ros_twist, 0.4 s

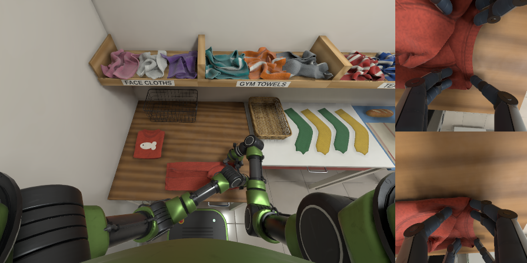R 425 -212 789, -15 0 -99, -1 -100 0, 32, tips 0 -25 145, 12 24 146, -12 24 147. L 313 -217 790, 10 0 -100, -1 -100 0, 33, tips 0 26 146, 12 -24 146, -12 -24 146. Base. Head 0 57. Camera 101 -1 1680, 54 0 -84, 0 -100 0

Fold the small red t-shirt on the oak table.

right_twist: {linear: {x: 0.000, y: 0.000, z: -0.001}, angular: {x: 0.00, y: 0.00, z: 0.00}}
right_gripper: {position: 0.026}
right_thumb: {thumb_x: 0.000, thumb_y: 0.010, thumb_z: 0.002}
right_index: {index_x: 0.000, index_y: -0.010, index_z: 0.003}
right_middle: {middle_x: 0.000, middle_y: -0.012, middle_z: 0.002}
left_twist: {linear: {x: -0.002, y: -0.001, z: 0.001}, angular: {x: 0.00, y: 0.00, z: 0.00}}
left_gripper: {position: 0.025}
left_thumb: {thumb_x: 0.000, thumb_y: -0.012, thumb_z: 0.000}
left_index: {index_x: 0.000, index_y: 0.011, index_z: 0.000}
left_middle: {middle_x: 0.000, middle_y: 0.009, middle_z: 0.000}
cmd_vel: {linear: {x: 0.000, y: 0.000}, angular: {z: 0.000}}
head: {pan: 0.00, tilt: 0.00}
